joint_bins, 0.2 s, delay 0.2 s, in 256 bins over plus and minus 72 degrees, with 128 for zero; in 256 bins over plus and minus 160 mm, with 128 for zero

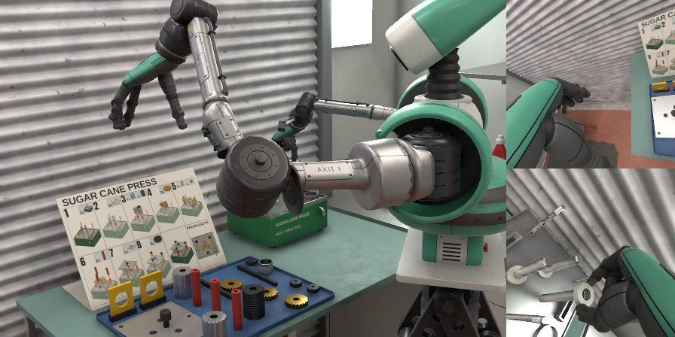R joints 35 75 -28 79 50 -64 20, 490 -625 240, -10 -24 -97, 91 -40 1, 16, tips 15 26 124, 15 68 125, 6 45 66, -10 42 59, -21 41 54. L joints 89 41 -44 95 62 -109 38, 504 207 526, 0 0 -100, -100 0 0, 96, tips 15 12 123, 21 -106 124, 4 -106 125, -13 -107 122, -28 -104 102. Torso joints 447. Base. Camera -48 1209 739, 33 -91 -26, -94 -33 -4

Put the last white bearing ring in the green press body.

124 129 130 125 136 134 126 2 128 128 128 128 128 128 128 128 128 128 128 128 128 128 128 128 128 128 128 128 128 128 255 128 128 128 128 128 128 128 128 128 128 128 128 128 128 128 128 128 128 128
